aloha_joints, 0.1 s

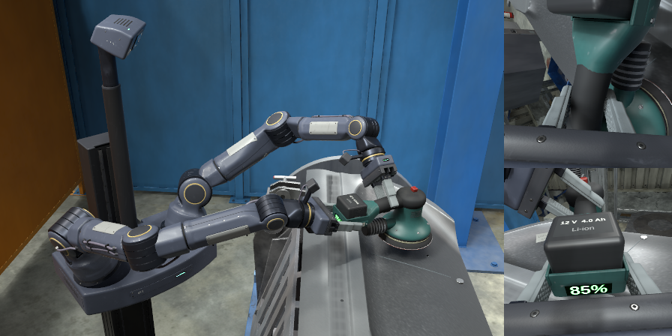R joints -16 79 72 48 120 -30 -18, 599 335 1240, 31 91 -28, 94 -33 -4, 74. L joints 55 40 73 54 -40 64 62, 642 441 1256, 69 -25 -68, -64 22 -73, 37. Torso joints 591. Camera 1346 -565 1963, -70 55 -45, 62 78 -1
[0.955, 0.704, 1.282, 0.938, -0.706, 1.114, 1.082, 0.34, -0.281, 1.373, 1.263, 0.843, 2.097, -0.522, -0.307, 0.67, 0.591]

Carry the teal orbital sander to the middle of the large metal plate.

[0.784, 0.758, 1.215, 0.837, -0.751, 1.100, 1.094, 0.20, -0.234, 1.396, 1.326, 0.773, 2.116, -0.564, -0.431, 0.54, 0.592]
